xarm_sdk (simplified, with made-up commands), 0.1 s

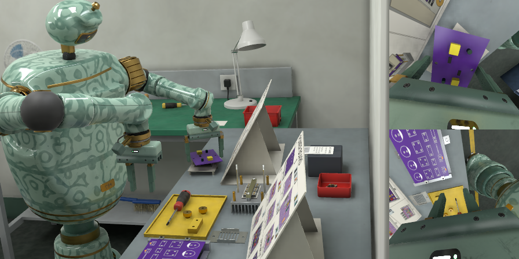R 360 -80 175, -1 -1 -100, -95 -32 1, 42. L 174 482 47, -1 -1 -100, -68 -73 1, 110. Base. Camera 1336 -1172 754, -56 78 -29, 82 56 -8
right.set_servo_cartesian([360.2, -80.2, 174.7, 179.6, -0.4, -71.1])
right.set_gripper_position(326)
left.set_servo_cartesian([174.0, 481.6, 46.8, 179.2, 0.4, -43.0])
left.set_gripper_position(849)
base.move(0.0, 0.0, 0.0)

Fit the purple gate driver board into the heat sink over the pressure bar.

right.set_servo_cartesian([360.0, -80.3, 174.7, 179.5, -0.4, -71.1])
left.set_servo_cartesian([173.3, 481.6, 46.4, 179.2, 0.3, -43.0])
left.set_gripper_position(540)
base.move(0.0, -0.2, 0.0)
